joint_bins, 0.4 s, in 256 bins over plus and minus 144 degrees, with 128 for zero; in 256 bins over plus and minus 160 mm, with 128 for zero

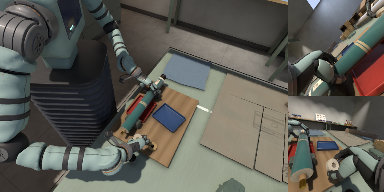R joints -15 40 -3 97 105 -53 -10, 329 -310 72, -3 60 -80, 98 18 9, 31, tips 12 18 104, 18 62 105, 3 61 105. L joints 23 20 -67 97 -14 -53 80, 391 -45 71, 37 -21 -91, -79 45 -42, 38, tips 15 -13 105, 20 -64 105, 4 -65 105. Torso joints 328. Base. Camera 336 -618 753, 2 63 -78, 100 1 3

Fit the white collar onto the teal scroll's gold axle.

123 125 131 127 138 129 128 53 128 126 130 128 130 129 128 128 128 128 128 128 128 128 128 128 76 127 127 128 128 128 128 128 128 128 128 128 128 128
